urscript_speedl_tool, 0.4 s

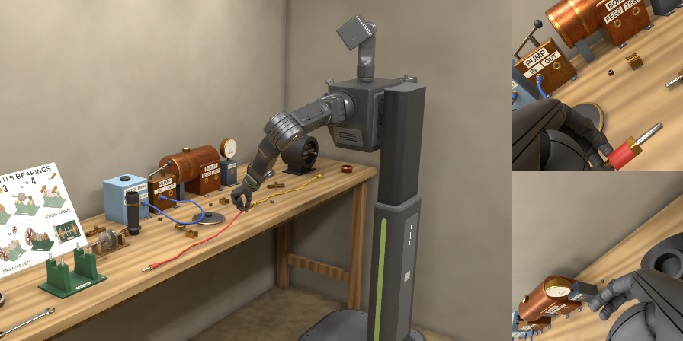R 236 522 2767, -58 8 -81, -61 61 50, 46, tips 13 10 105, 20 68 105, 5 68 105, -8 34 55, -18 33 50. L -42 775 2163, 6 99 15, 82 3 -56, 6, tips 12 -28 105, 20 -48 106, 5 -44 106, -8 -34 50, -18 -33 45. Base. Camera 838, 0 28 96, 100 -1 0

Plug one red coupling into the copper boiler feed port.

speedl(in_tool([0.000, 0.000, 0.000, 0.00, 0.00, 0.00]), a=5) # right
rq_move(109) # right
set_thumb([0.000, 0.000, 0.000]) # right
set_index([0.000, 0.000, 0.000]) # right
set_middle([0.000, 0.000, 0.000]) # right
set_ring([0.000, 0.000, 0.000]) # right
set_little([0.000, 0.000, 0.000]) # right
speedl(in_tool([0.169, -0.122, -0.127, -0.14, 0.24, -0.43]), a=5) # left
rq_move(255) # left
set_thumb([0.003, -0.017, -0.007]) # left
set_index([-0.002, 0.008, -0.005]) # left
set_middle([-0.002, 0.007, -0.006]) # left
set_ring([0.000, -0.002, -0.004]) # left
set_little([-0.001, -0.003, -0.003]) # left
set_base([0.000, 0.000, 0.000])
